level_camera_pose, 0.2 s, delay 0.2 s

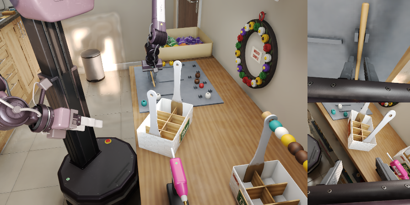R -209 417 492, 60 63 50, 80 -46 -39, 74. L -40 627 1157, -5 94 34, -99 0 -13, 22. Base. Camera 656, -3 57 82, 100 5 0
R448604373560563550580454461074 L490657539495594534401500487022 B500500500

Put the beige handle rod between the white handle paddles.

L490657539495594534401500487000
